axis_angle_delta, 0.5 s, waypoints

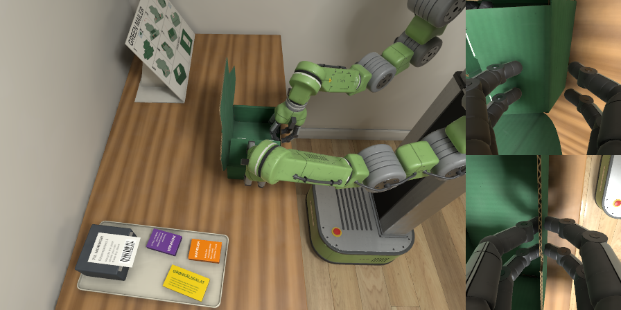R 484 20 60, 16 0 -99, -99 2 -16, 0, tips 19 -6 146, 18 7 146, -18 6 146, -18 -7 146. L 574 162 103, 8 -50 -86, 7 86 -50, 51, tips 19 35 147, 18 -32 146, -18 -35 147, -18 35 147. Base. Camera 625 634 867, 1 -55 -83, -100 -2 0

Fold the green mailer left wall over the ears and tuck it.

right position: 0.0 0.1 0.1; rotation: 0.54 -0.56 0.63 0.3; thumb: 0.0 2.3 -1.4; index: 0.0 -3.2 -2.1; middle: 0.0 -3.2 -2.1; ring: 0.0 3.2 -2.1
left position: -0.4 -2.0 -4.4; rotation: -0.96 0.09 0.25 0.4; gripper: 5.8; thumb: 0.0 0.0 0.0; index: 0.0 -0.7 0.1; middle: 0.0 0.0 0.0; ring: 0.0 0.0 0.0
base: 0.0 0.0 0.0
